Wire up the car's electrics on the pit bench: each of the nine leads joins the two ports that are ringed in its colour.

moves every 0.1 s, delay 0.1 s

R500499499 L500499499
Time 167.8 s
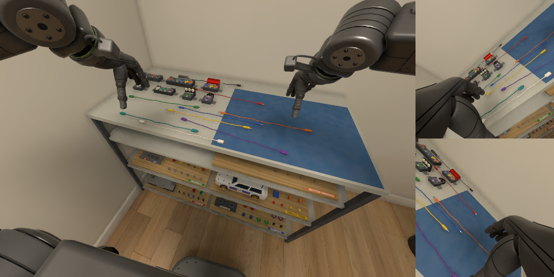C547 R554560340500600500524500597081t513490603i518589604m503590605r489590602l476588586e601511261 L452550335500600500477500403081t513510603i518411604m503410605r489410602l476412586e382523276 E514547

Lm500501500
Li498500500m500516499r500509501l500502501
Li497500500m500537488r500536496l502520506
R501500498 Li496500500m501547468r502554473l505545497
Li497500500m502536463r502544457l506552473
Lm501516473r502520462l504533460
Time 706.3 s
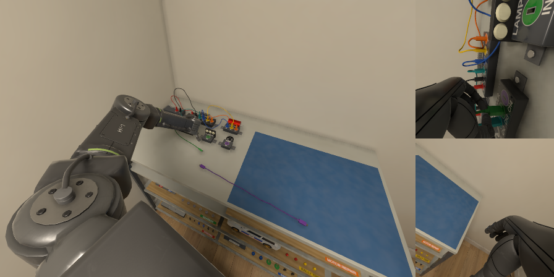C545 R624577226500600500559500581081t513490603i518589604m503590605r489590602l476588586e588563144 L466643419441571539452508412000t513471591i516454589m506462552r492464547l482465543e440568340 E537546

hold
hold
hold
hold
hold
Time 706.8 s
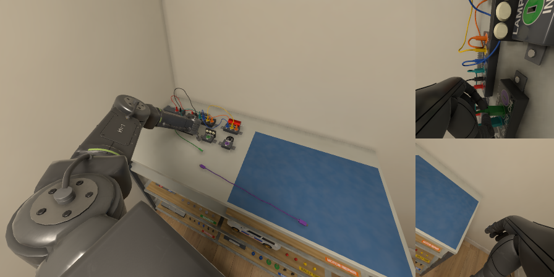C545 R624577226500600500559500581081t513490603i518589604m503590605r489590602l476588586e588563144 L466644419441571539452508412000t513471591i516453589m506462552r492464547l482465543e440568340 E537546

hold
hold
hold
hold
hold
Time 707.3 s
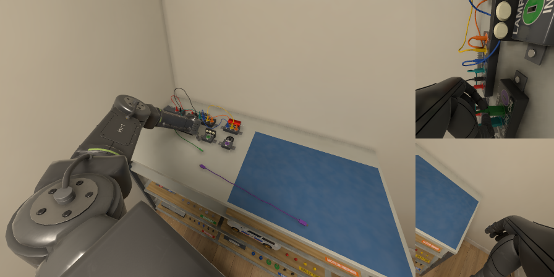C546 R624577226500600500559500581081t513490603i518589604m503590605r489590602l476588586e588563144 L466644419441571539452508412000t513471591i516453589m506462552r492464547l482465543e440568340 E537546

L496515500i503516493
L498507499500501501500t504484491i503513495m500501501r500500501l500501501
L499500499500500500500t503493496i501504500m500501504r500500503l500500502
L499499499t502504500i499493502m500503507r500502507l501502505
L500498499t501507500i498490502m500501507r500501504l501502506
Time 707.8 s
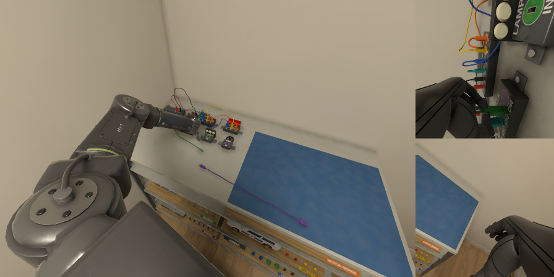C546 R624577226500600500559500581081t513490603i518589604m503590605r489590602l476588586e588563142 L467643417441571539452508412000t513471591i516454589m506463555r492464549l481465544e438567338 E537546

L501497498t501509500i498488502m499500507
L502495497t500505499m499499505r500500502l500501502
L502491496t500501499i500498500l500500501
L503488496i500501500m500499500
L502486497m500500499r500500501
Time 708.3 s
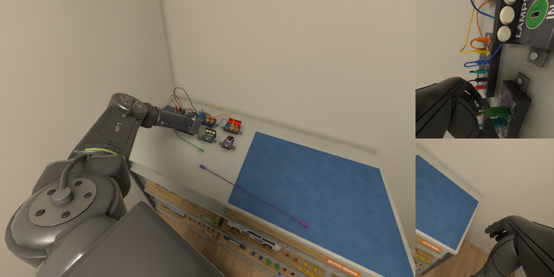C546 R624577225500600500559500581081t513490603i518589604m503590605r489590602l476588586e588563142 L468641416441571539452508413012t514478590i514442591m505464563r492466554l482467550e437565338 E537546

L502486497r500500501
L501490498
Lr500501501
hold
hold
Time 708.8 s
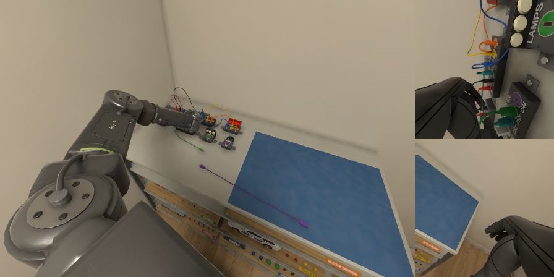C546 R624577225500600500559500581081t513490603i518589604m503590605r489590602l476588586e588563142 L468637415441571539452508413011t514477590i514443591m505464562r492466555l482467550e436563338 E537546

hold
hold
hold
hold
hold
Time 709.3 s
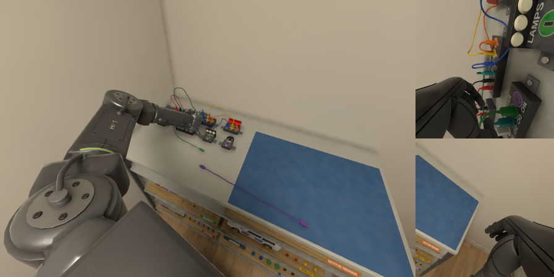C546 R624577225500600500559500581081t513490603i518589604m503590605r489590602l476588586e588563142 L468637415441571539452508412011t514477590i514443591m505464562r492467556l482467550e436563338 E537546

hold
hold
hold
hold
hold
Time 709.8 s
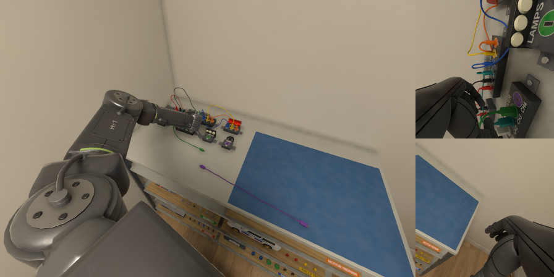C546 R624577225500600500559500581081t513490603i518589604m503590605r489590602l476588586e588563142 L468637415441571539452508412011t514477590i514443591m505464562r492467556l482467550e436563338 E537546

L504487496t500502500i500499500e498490500
L509474492500500499500t499507501i499494500
L513465486497501496500
L513465482494502492500
L511473479491502487500t500501500i500499500
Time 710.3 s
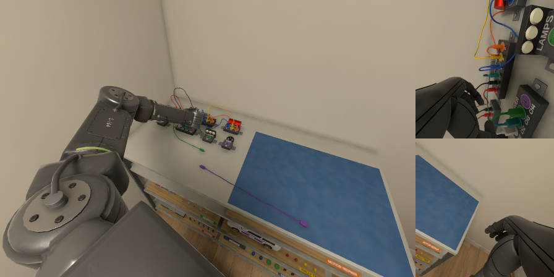C546 R624577225500600500559500581081t513490603i518589604m503590605r489590602l476588586e588563141 L472629412443573538452508413020t513483591i514438592m505464562r492467556l482467550e432558337 E537546

L507483478488503483500
L505490478487503481500
L504493478486503480500
L504493478486503480500
L503494478485503480500
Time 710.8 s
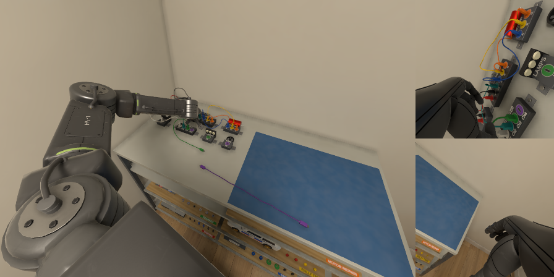C546 R624577225500600500559500581081t513490603i518589604m503590605r489590602l476588586e588563142 L476624403465590526450505413020t514483591i514438592m505464562r492467556l482467550e421555332 E537546

L503496478486503480500
L503498478486503480500
L503502478486503481500
L504506478486503481500
L504510478485503480500
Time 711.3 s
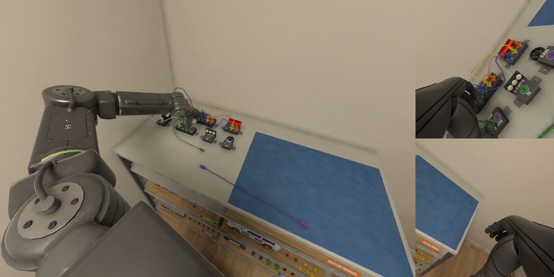C546 R624577226500600500559500581081t513490603i518589604m503590605r489590602l476588586e588563142 L478623393493599507447502415020t514483591i514438592m505464562r492467556l482467550e412555327 E537546

L503513478485503480500
L503514478486503480500
L503515478486503480500
L504515478486503480500
L504516479486503481500
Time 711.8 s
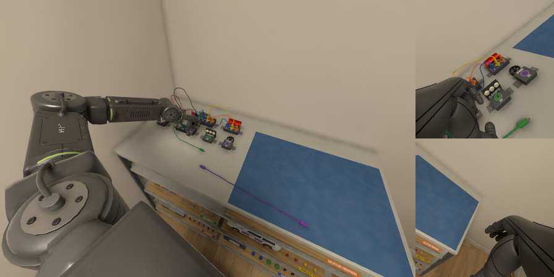C546 R624577226500600500559500581081t513490603i518589604m503590605r489590602l476588586e588563142 L481629384521597486443500418020t514483591i514438592m505464562r492467556l482467550e409557324 E537546

L504522481488502483500
L504528484490502485500
L504534488
L504534492
L503525495499500498500
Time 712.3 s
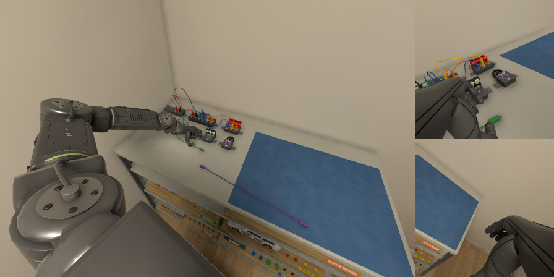C546 R624577226500600500559500581081t513490603i518589604m503590605r489590602l476588586e588563142 L484642376540587471440500420020t514483591i514438592m505464562r492467556l482467550e411563325 E537546

hold
hold
hold
hold
hold
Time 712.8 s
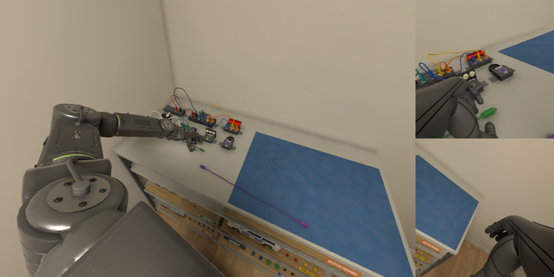C546 R624577226500600500559500581081t513490603i518589604m503590605r489590602l476588586e588563142 L484645376540586470441500420020t514483591i514438592m505464562r492467556l482467550e412565325 E537546

L504508504500498500500t501495500i501505500
L508516509500496500500
L509523512500495500500i501505500
L508523511500495500500
L505520506i499500500e510520501
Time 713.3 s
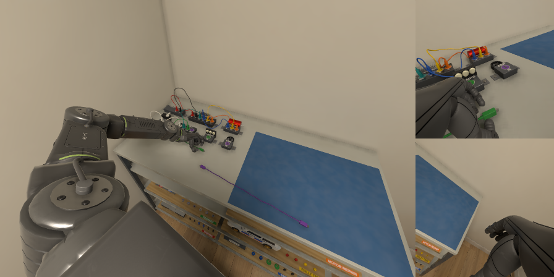C546 R624577226500600500559500581081t513490603i518589604m503590605r489590602l476588586e588563142 L487651379542586472444500417013t514478591i515443592m505464562r492467556l482467550e416570327 E537546

L502516502t499499499i500504499r500500499
L499510499t500500499i500501500r500499500
L499505499t500497499i501504499
Lt500500501i500499500
hold
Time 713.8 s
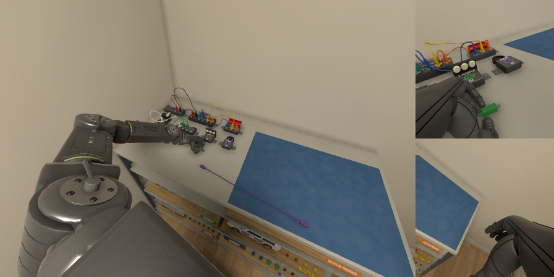C546 R624577226500600500559500581081t513490603i518589604m503590605r489590602l476588586e588563142 L488655380542586473446500416010t515477590i515446591m505464562r492466555l482467550e418574327 E537546

L500501500i499497501
hold
Lt499496501i500504501
hold
L500501499t499495500
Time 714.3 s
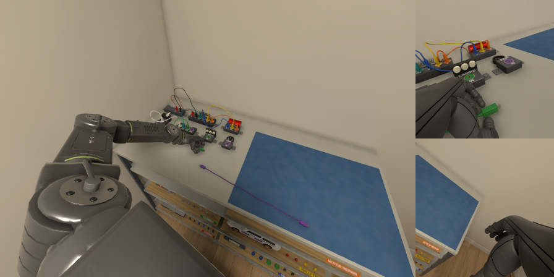C546 R624577226500600500559500581081t513490603i518589604m503590605r489590602l476588586e588563142 L488655380542586473446500416007t515475591i515447592m505464562r492466556l482467550e418574328 E537546

Li500505500
Li501505500
L499500499i501505500
Lt500498500i501505500
L499500499t499497500i500505500
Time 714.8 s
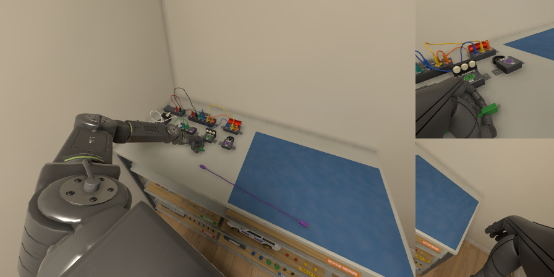C546 R624577226500600500559500581081t513490603i518589604m503590605r489590602l476588586e588563142 L488655380542586473446500416001t515472590i516453592m505464562r492466556l482467550e418574327 E537546

L499501499t500501500i500501500
Lt500497499i500504498m500500499r500500499
L499501499t500495498i501506497m500500497r500500497l500500498
Ll501500498
L500500499m500500497
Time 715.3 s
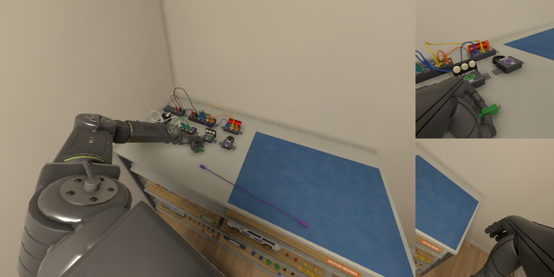C546 R624577226500600500559500581081t513490603i518589604m503590605r489590602l476588586e588563142 L487655380542586473446500416000t515471590i516455592m505464559r492466553l482467548e418574327 E537546

Lm500500497r500500498l501500498
hold
hold
L499487499t501491496i502508495m500500498r500500498l500500498
L500474499501500500500t501487493i502512492r500500498
L501467501505504501500t501488494i501511493m500500498r500500498l500500498
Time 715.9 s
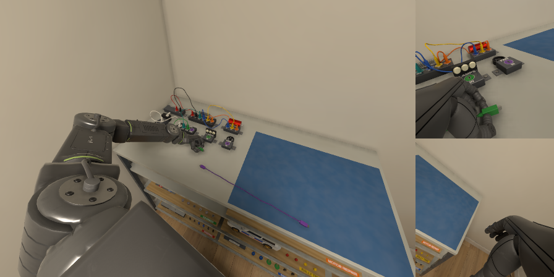C546 R624577226500600500559500581081t513490603i518589604m503590605r489590602l476588586e588563142 L488652380542587473446500416000t515471590i518455592m505464555r492466550l482467545e416571327 E537546

L502471503509508502500t501490495i500510493m500499498r500500498l500499498
L504479505513511503500t502489494i501511492r500499498
L505486506515513504500t502493497i501508495
L506490507517514504500t502494497i502506496m500499499l500499499
L506492507517515504500r499499499
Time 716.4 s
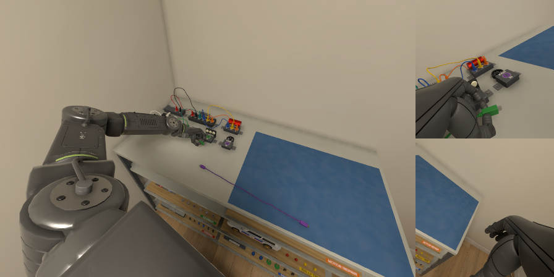C546 R624577226500600500559500581081t513490603i518589604m503590605r489590602l476588586e588563142 L489643383535592483433512426000t515471590i519455592m505463553r492465548l482466543e415568327 E537546

L506493507517515504500
L505493507517515505500i499506496
L505493507517515505500
L505493507517515504500
L505494506517515504500
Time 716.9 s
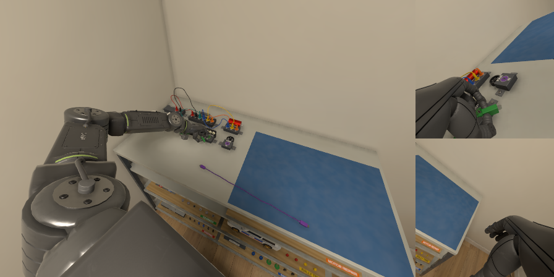C546 R624577226500600500559500581081t513490603i518589604m503590605r489590602l476588586e588563142 L491641387526596500418523447000t515471590i517455592m505462553r491464547l482465543e416569328 E537546

L505494506517515504500
L505494506518514504500
L505494507518514504500
L505494507517514504500
L504494507517515504500
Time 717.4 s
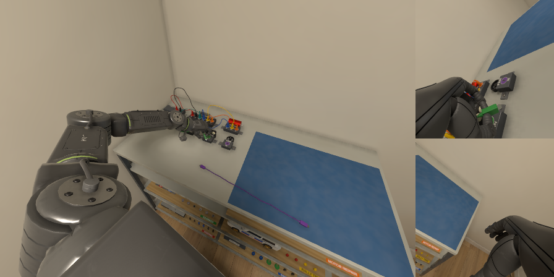C546 R624577226500600500559500581081t513490603i518589604m503590605r489590602l476588586e588563142 L493638390522595520408527473000t515471590i517455592m505462553r491464547l482465543e417571327 E537546

L504493506517515504500
L504494506517515504500t501493497r500499500
L505493507517515504500
L505494507517515505500
L505494507517514504500
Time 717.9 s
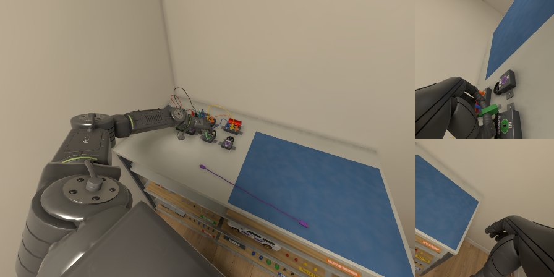C546 R624577226500600500559500581081t513490603i518589604m503590605r489590602l476588586e588563142 L496636394523590538403525501000t515471590i517455592m505462553r491464547l482465543e419574328 E537546

L504495507517514504500
L503495507517514504500
L504494507518515504500
L504494507518515504500
L504494507517515505500
